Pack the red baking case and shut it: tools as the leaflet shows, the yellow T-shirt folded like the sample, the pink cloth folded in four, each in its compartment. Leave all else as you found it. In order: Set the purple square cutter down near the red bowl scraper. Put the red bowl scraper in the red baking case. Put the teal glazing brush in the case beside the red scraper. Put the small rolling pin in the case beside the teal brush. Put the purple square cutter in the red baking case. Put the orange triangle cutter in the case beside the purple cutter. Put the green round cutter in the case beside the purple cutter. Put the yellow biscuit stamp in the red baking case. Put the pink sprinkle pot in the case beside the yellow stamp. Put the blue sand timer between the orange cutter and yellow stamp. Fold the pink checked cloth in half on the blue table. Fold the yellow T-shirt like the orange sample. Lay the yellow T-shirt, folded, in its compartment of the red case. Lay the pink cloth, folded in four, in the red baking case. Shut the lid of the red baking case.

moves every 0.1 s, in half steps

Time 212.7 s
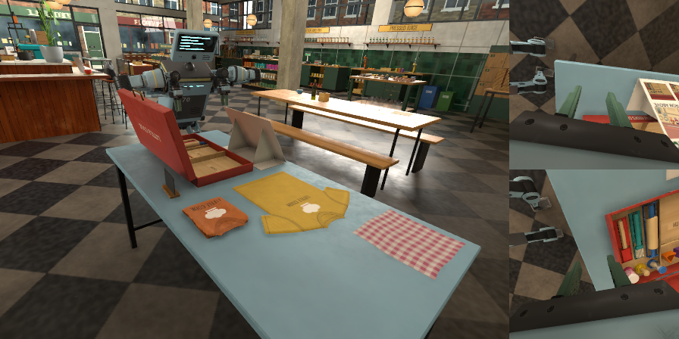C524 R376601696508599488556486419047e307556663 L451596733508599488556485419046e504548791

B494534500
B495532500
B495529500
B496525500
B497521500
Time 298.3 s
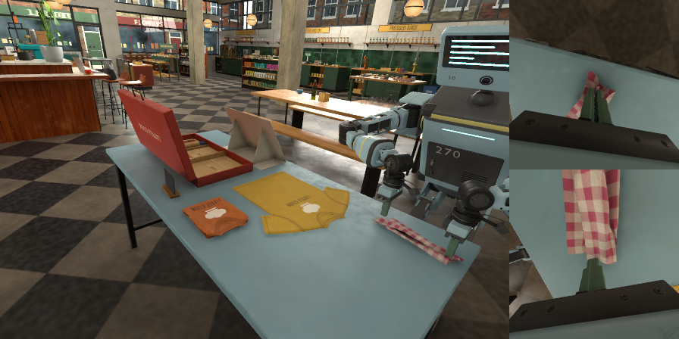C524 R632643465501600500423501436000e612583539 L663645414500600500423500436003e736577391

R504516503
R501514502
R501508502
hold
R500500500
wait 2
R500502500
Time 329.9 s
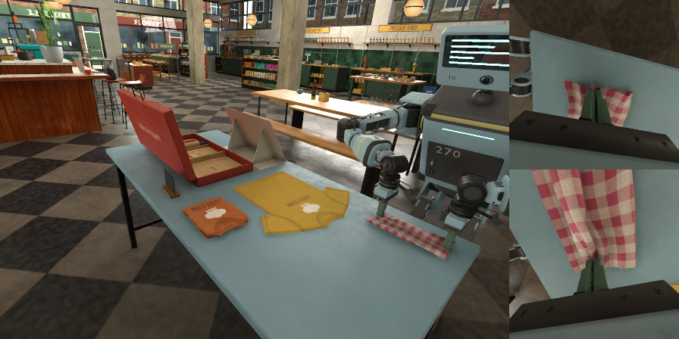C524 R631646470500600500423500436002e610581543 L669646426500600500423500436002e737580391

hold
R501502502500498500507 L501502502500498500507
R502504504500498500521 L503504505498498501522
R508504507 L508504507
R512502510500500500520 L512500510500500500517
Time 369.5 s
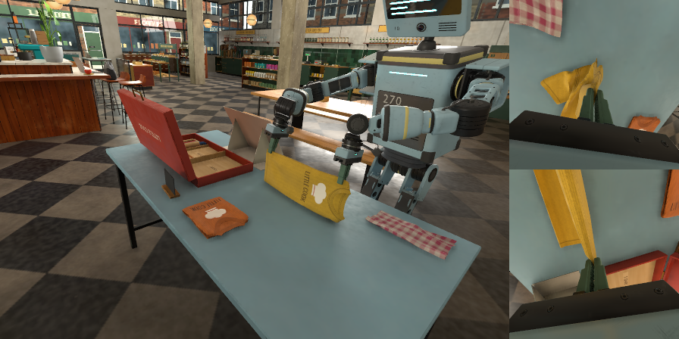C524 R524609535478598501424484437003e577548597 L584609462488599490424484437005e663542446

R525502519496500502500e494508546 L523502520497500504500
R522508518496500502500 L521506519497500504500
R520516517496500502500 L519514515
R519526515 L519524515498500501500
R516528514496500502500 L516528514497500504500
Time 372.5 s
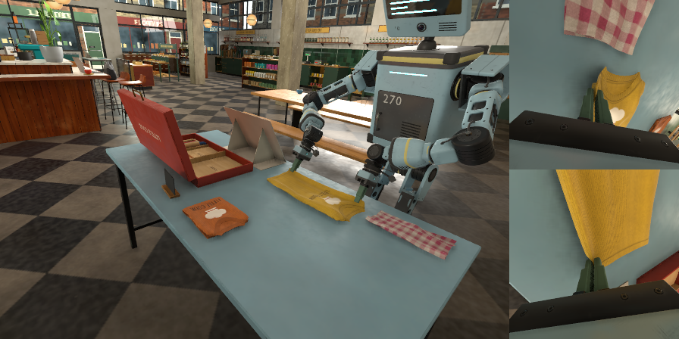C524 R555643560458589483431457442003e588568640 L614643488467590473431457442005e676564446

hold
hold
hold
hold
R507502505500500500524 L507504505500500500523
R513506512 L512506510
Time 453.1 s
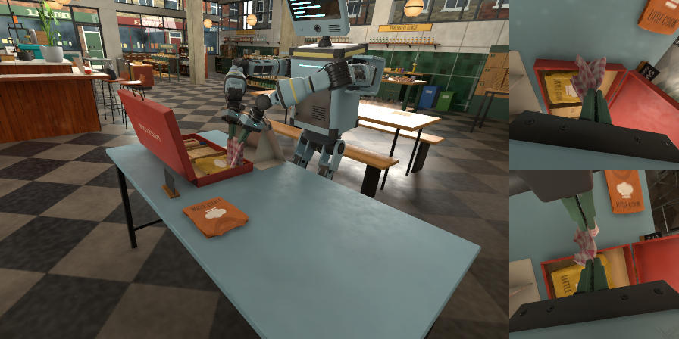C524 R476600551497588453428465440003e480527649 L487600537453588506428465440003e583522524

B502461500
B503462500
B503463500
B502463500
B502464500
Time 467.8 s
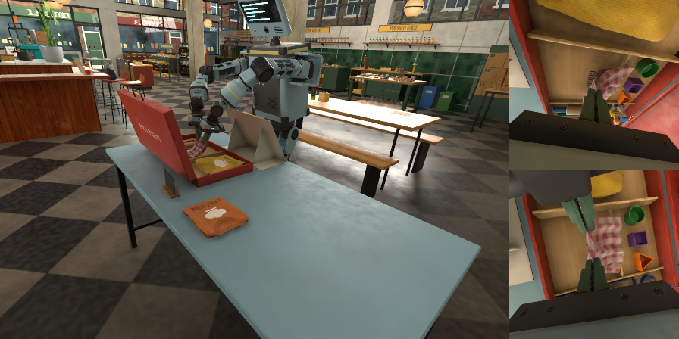C524 R423627622507592461425479437003e422543713 L433627609463592513425479438003e510524601

R515510512505502493500 L515510512506500495500e509512491
R518514513505500493500 L518514513505500493500e511516490
R518514513505500493500 L520514512505500493500e509516491
R518514513507500492500 L518516513507500492500e509518491
R515516512507500492500 L515516512507500492500e507522492
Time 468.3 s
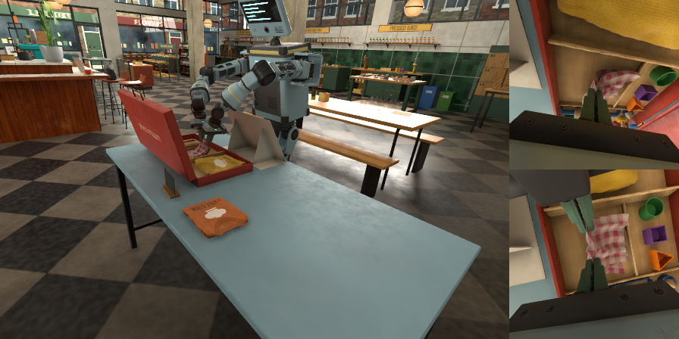C524 R427630626514593466424488437003e423544713 L438630613469593519424488437003e512528599

R514518511506500490500 L516518510507500492500e508526494
R513518509508500489500 L513516509509500491500e509528496
R513520509509500491500 L513520509508500489500e505534497
R515524508509500491500 L513526507508500489500
R510520506509500491500 L509520504509500491500
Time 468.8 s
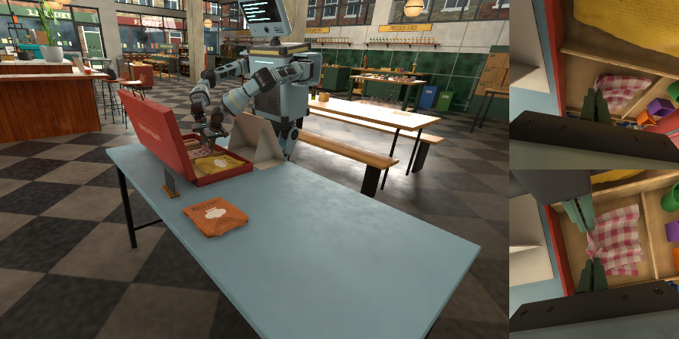C524 R431636629522594473423500436003e425549712 L442636615478594526423500436003e514536598

R506514504507500492500 L509514504507500492500e505526502
R506510504 L506510504e504520500
L503506501
R500500500500500500500
hold
hold
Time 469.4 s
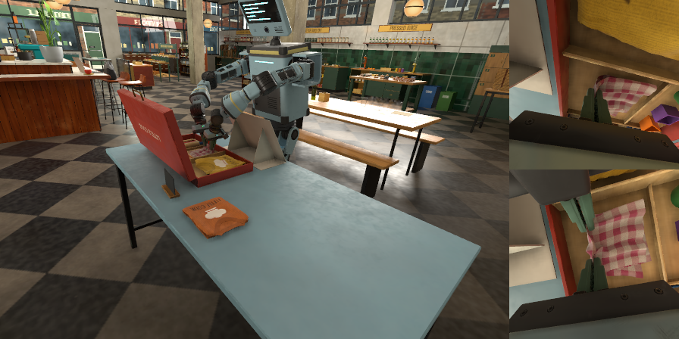C524 R432637629525594476423504436003e427551710 L443638616480594528423503436003e515540598

R504504503501500497500 L504502504503498496500
R505506506503498496500 L508504507504498496500
R505504506 L506504504
R504500503500500500510 L503502501500500500510
L500500500
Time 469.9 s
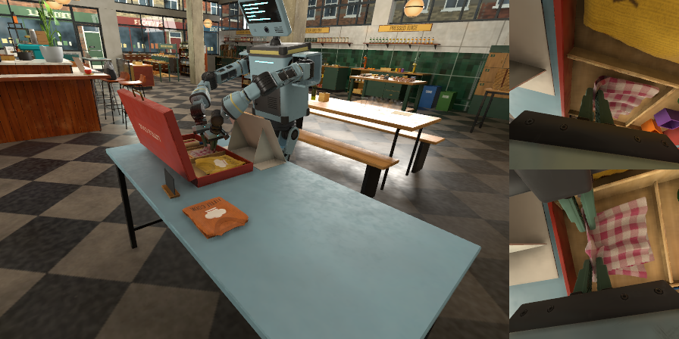C524 R433638630526594477424505435013e427552711 L444639616482594530424506436012e515541598

hold
hold
R499500498500500500513 L500500500500500500513
hold
R500500500
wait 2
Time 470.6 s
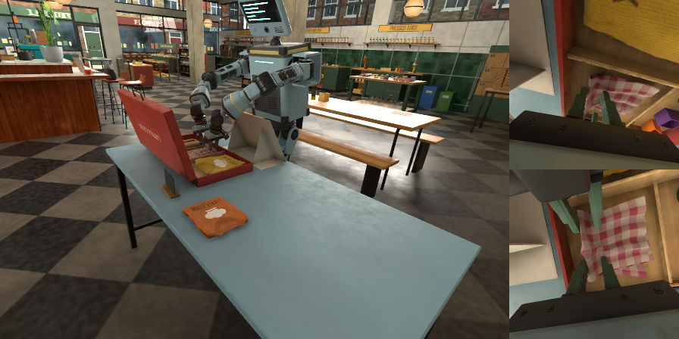C524 R433638630526594477424505435026e427552710 L444638616482594530424506436026e515541598

hold
R500498500 L500498500
R501488502 L501488502
R501476502e488476504 L501474502
R503464501499500503500 L501462502498500501500e510472484
R503456501497500504500 L503456501496500502500e515470481
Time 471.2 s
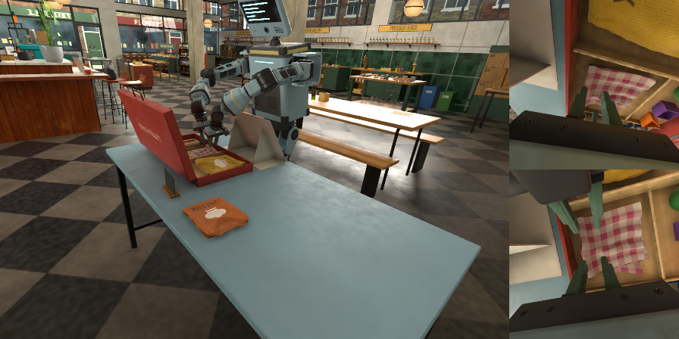C524 R433632630525594476424504436026e424547711 L444632617481594529424505436026e516536596

R500452500497500504500 L502454499497500504500e515468481
R497452499496500504500 L496452497496500506500e512466485
R493458495496500504500 L492456493496500504500
R486456489496500504500 L486454489494500505500
R481458485495500507500 L481458485495500507500
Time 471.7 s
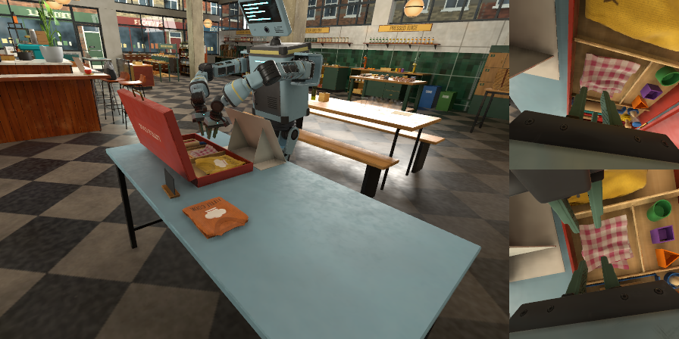C524 R431619629521594472423498436026e421539714 L442619615477594524424498435026e519527592

R478460482493500508500 L478460482495500507500
R480468483494500505500 L480468483495502507500
R485478488497500504500 L485478488
R492490493 L492492493498500501500
R498496496
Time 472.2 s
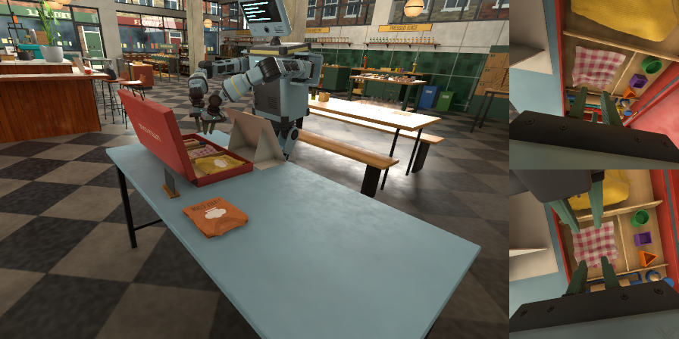C524 R427613625517594469424492436026e420535714 L438613612473594522423493436026e519523592

L500500500
hold
hold
B500498500
B499495500
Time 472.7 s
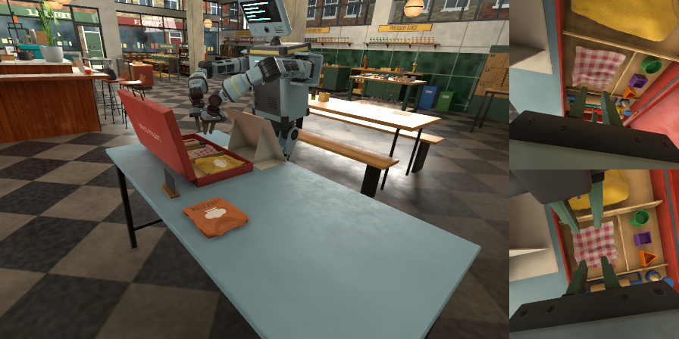C524 R427613625517594469424492436026e420535714 L438613612473594522423493436026e519523592

B498492500
B497488500
B497484500
B496481500
B495478500
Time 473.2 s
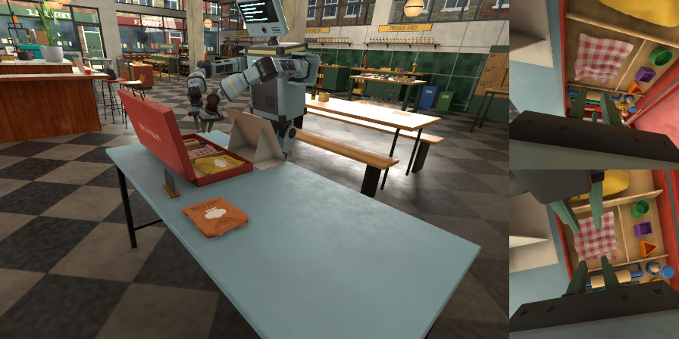C524 R423613633517594469424492436026e417535721 L434613620473594522423493436026e516523599

B495475500
B495473500
B494471500
B493468500
B493466500
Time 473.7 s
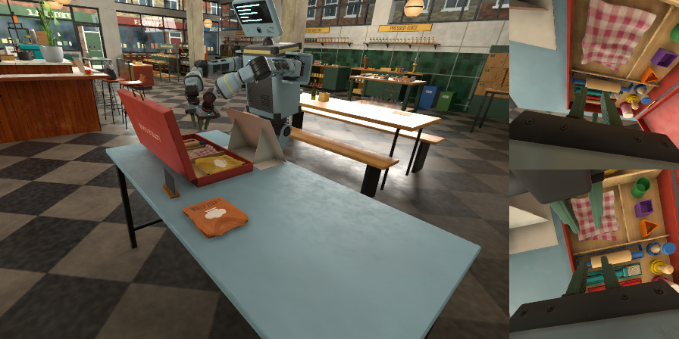C524 R416613646517594469424492436026e409535735 L427613632473594522423493436026e508523613

B492465499
L500500500 B492463499
B492463500
B492462500
B492462500
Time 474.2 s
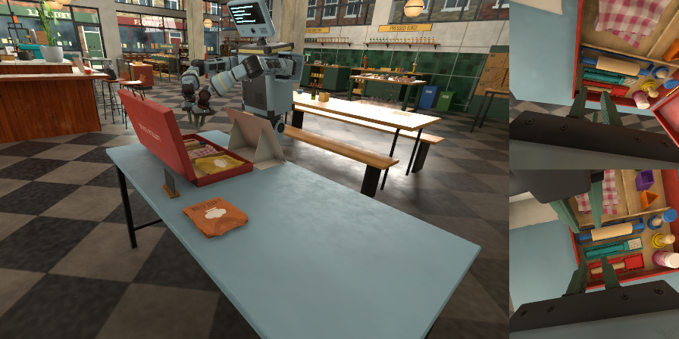C524 R406613667517594469423492436026e400535753 L417613653473594522423493436026e499523631

B492462500
B492462500
B492462500
B493464500
B493465500
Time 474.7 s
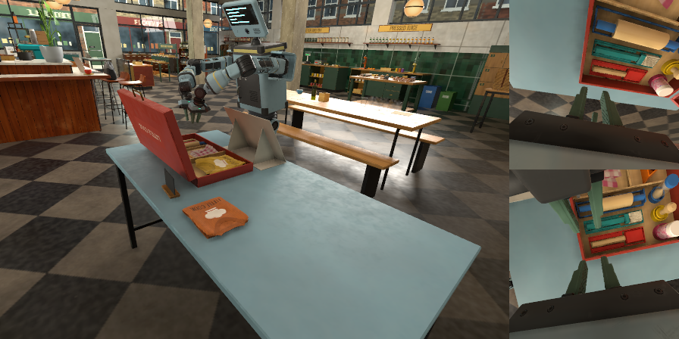C524 R396613685517594469424492436026e390535772 L407613672473594521423493436026e489523650

B493467500
B493469500
B494471499
B495473499
B495476500
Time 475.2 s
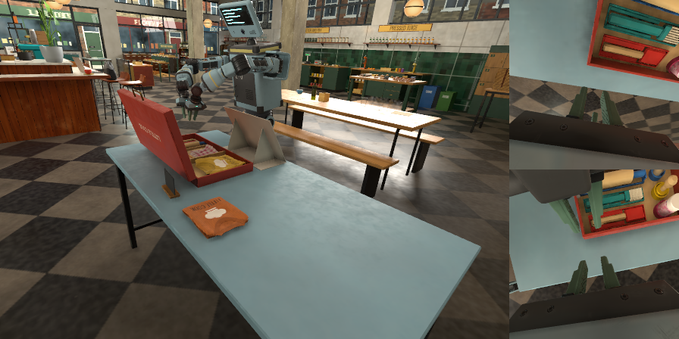C524 R388613700517594469423492436026e382535788 L399613687473594522423493436026e480523665

B495479500
B496482500
B497485500
B498489500
B499492500
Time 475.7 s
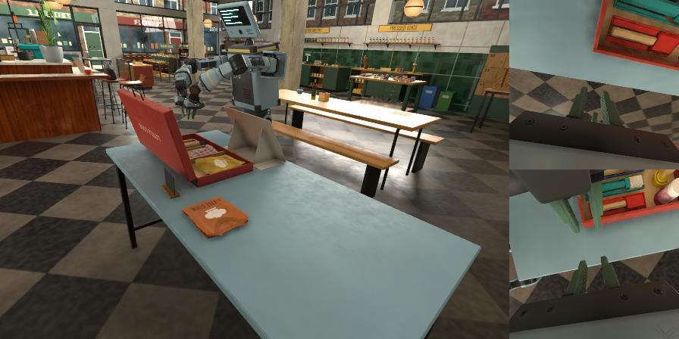C524 R384613708517594469423492436026e378535796 L395613694473594521423493436026e476523674

hold
B499499501
B499498503
B500496506
B500494509
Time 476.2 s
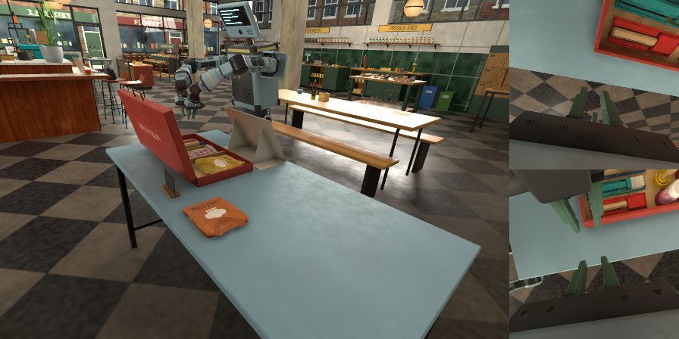C524 R384613708517594469424492435026e377535797 L395613694473594521424492435026e476523675

B500492512
B499490516
B499488519
B499486522
B499485525
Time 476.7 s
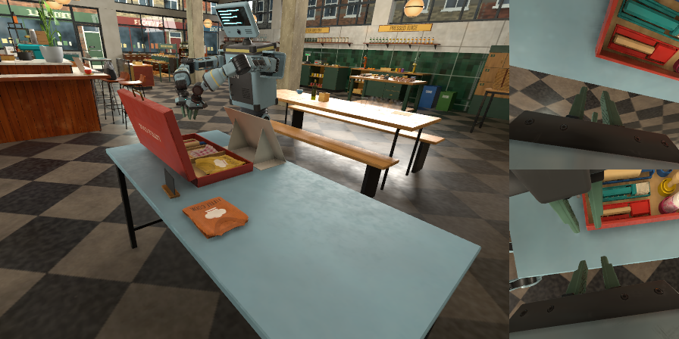C524 R387613705519594470429492430026e373535794 L398613693471594519429493430026e480523679

B500483528
B500481531
B499479534
B499477537
B499475540
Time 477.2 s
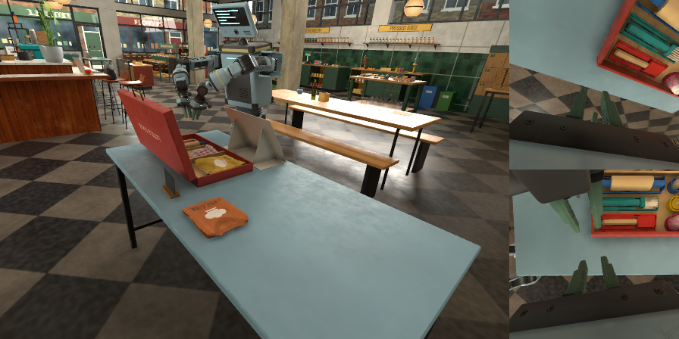C524 R391613701523594473439492421026e366535787 L404613690469594515438492422026e487523687

B499474542
B499473544
B500471546
B500470549
B500468551
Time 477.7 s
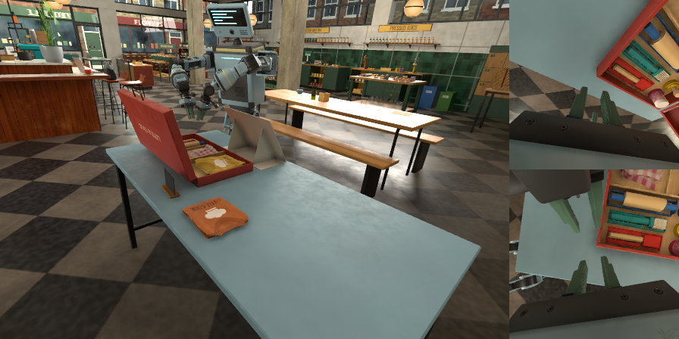C524 R397613696527594478454492412026e358535777 L413613688467594510453492412026e494523699

B499467554
B499466555
B499465557
B500464558
B500463560
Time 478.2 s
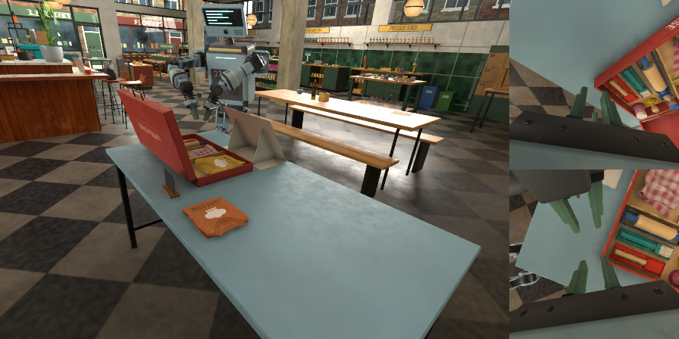C524 R407613692531594484474492404026e351535763 L423613687465594502474492404026e501523716

B500463561
B500462562
B500461563
B499461563
B499460564
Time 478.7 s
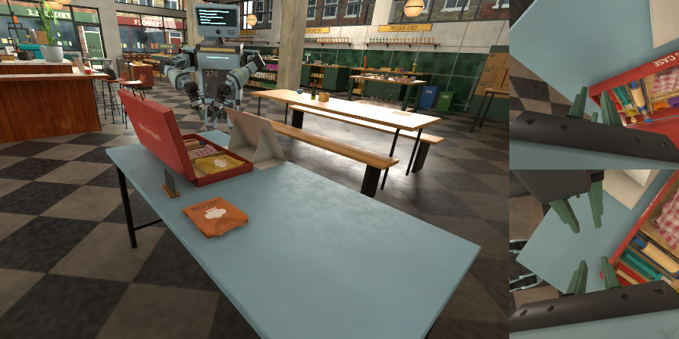C524 R418613690534594492498493400026e347535745 L435613689466594494497492400026e503523735

B500460564
B500460566
B500460566
B500460565
B500460564
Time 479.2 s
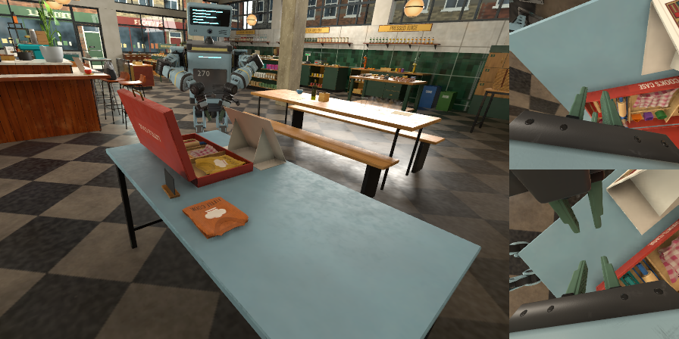C524 R428613691535594500520492402026e347535727 L445613694468594486520492402026e501523756

B500460565
B499460564
B499461563
B500462562
B500463561
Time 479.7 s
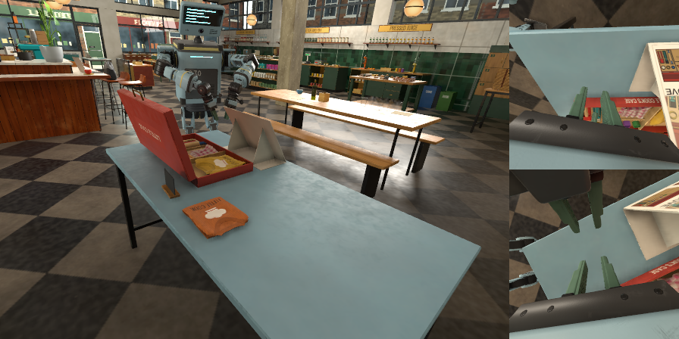C524 R440613694534594509545492411026e351535709 L456613702473594478545492411026e494523775

B500463560
B499463559
B499464557
B500466556
B500467554
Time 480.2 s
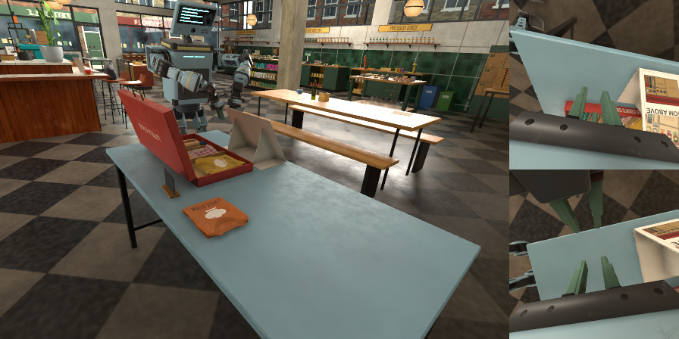C524 R449613700531594517564492423026e359535694 L462613710478594473564492423026e483523790

B499468552
B499469549
R498500501499500498500 B499471547
R500500500 B499472545
B500474543
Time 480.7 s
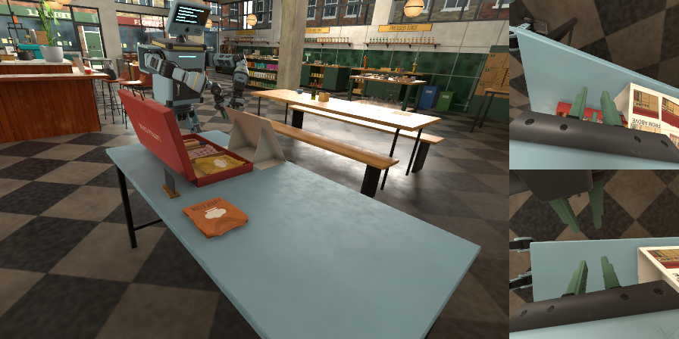C524 R454613705529593521576492435026e368535683 L466613718483594470575492435026e472523801

B500475540
B499477538
B499479535
B499480532
B499482529
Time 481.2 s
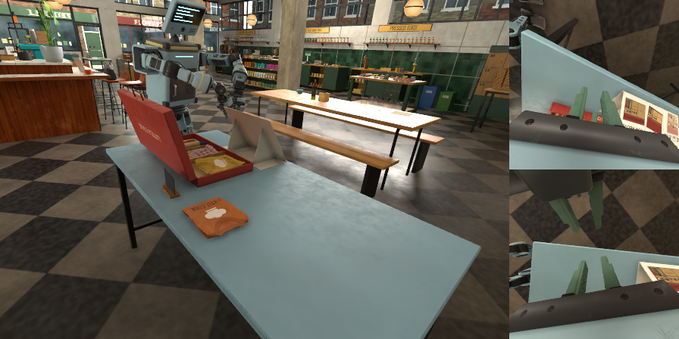C524 R459613710525593525585492447026e376535676 L468613725488594467585492447026e463523808

B499484526
B500486523
B500488520
B500490516
B499492513
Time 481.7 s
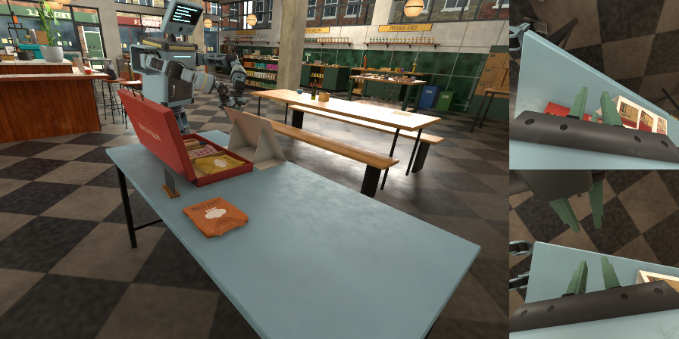C524 R461613713523593527588492454026e381535673 L469613728490594467588493453026e457523811

B499494510
B500495507
B500497504
hold
hold
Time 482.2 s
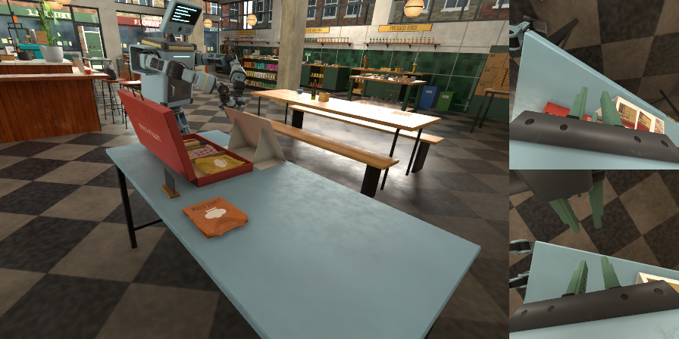C524 R461613714522593528589492456026e383535672 L469613729491594467589493456026e455523812

hold
hold
hold
R489486483502504499500
R478468466501510497500
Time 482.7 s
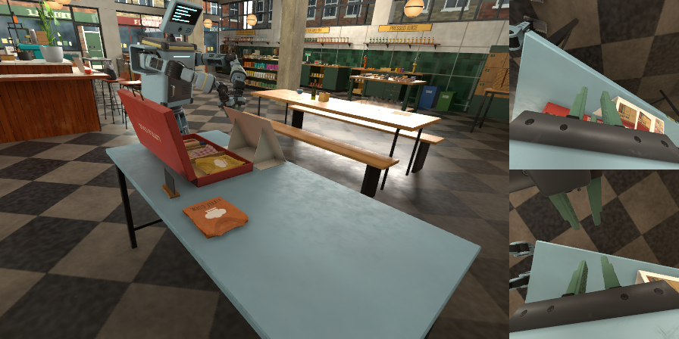C524 R460611712524593528588491454026e381534670 L469613730491594467589493456026e455523812

R465452448501514497500
R455444437503518496500
R453440429504522496500e431456438
R452442428504524496503e427456445
R451444429504528496500e421462450
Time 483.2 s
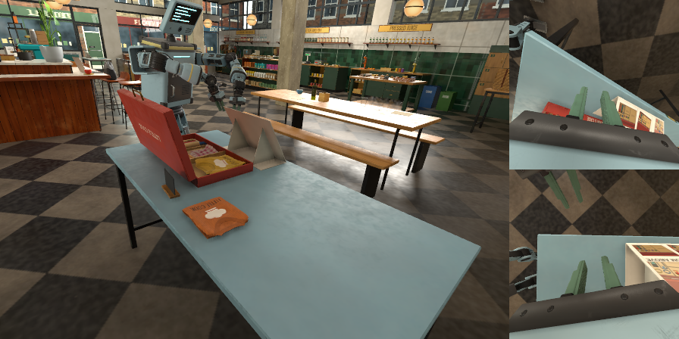C524 R449597696532591525578489439028e364523654 L469613729491594467589493456026e455523812

R450446427504532496500
R449446425504532496500
R449448425504532496500
R450448427504534494500
R449448425504534494503e411482478
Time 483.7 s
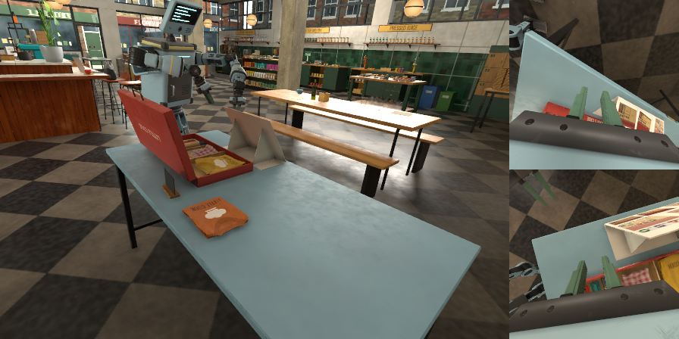C524 R435582675544589516555488417029e340517644 L469613729491594467589493455026e455523812

R446450424505532493500e411484484
R446452424506532495500
R447452421504534496500
R449454420504534494500
R448454423504534494500
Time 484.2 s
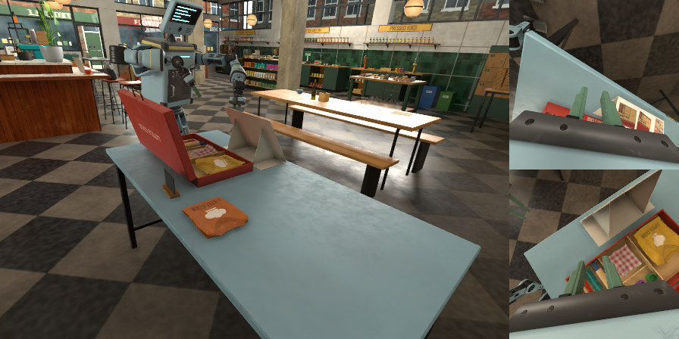C524 R418568652553585503522490403032e316516641 L469613729491594467589493456026e455523812

R447454421504534494503
R449450420504534494500
R449450420504534494500
R448450419504534494500
R447450417505534493503
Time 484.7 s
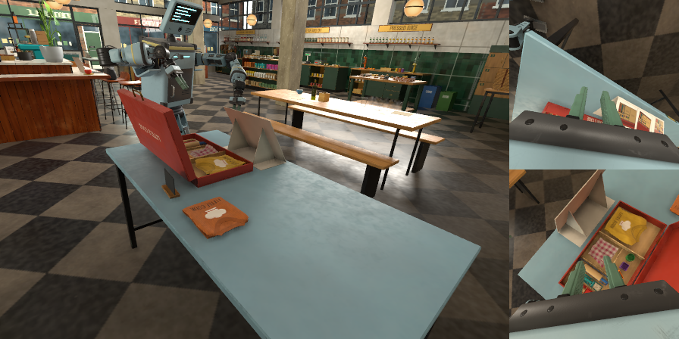C524 R404554630557581488489494401038e298519643 L469613729491594467589493456026e455523812

R448452419505534493500
R447456417504534494500
R448462419504534494500
R447466417504534494500
R444474416504534494500
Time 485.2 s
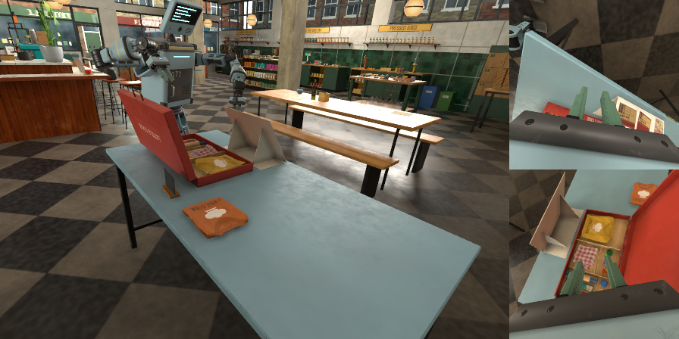C524 R389543607556578473458500409038e290522646 L469613729491594467589493456026e455523812

R444484414504534494503
R442492415503530496500
R442496415503526496500
R442502415503524496500
R439504414502524495500
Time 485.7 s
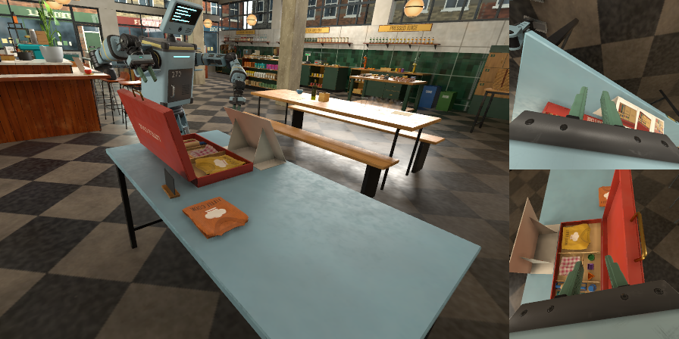C524 R373542584551577462435505424041e286523647 L469613729491594467589493456026e455523812

R436506413502524495500
R439508414503524496500
R452508432501518497500
R468506454499512498500
R485504479
